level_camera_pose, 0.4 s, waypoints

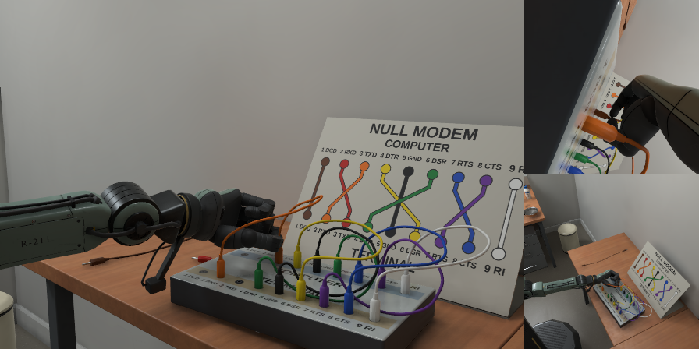R 38 242 803, 97 26 0, 1 -4 100, 0, tips 22 44 128, 25 68 130, 8 53 84, -13 49 74. Base. Camera 326, 0 17 99, 100 0 0
R510561451597526500501496600000t500500500i500500500m500500500r500500500 B500500500

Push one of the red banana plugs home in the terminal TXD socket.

R505555451596526500501496600007t500493501i499508501m500499506r500499505
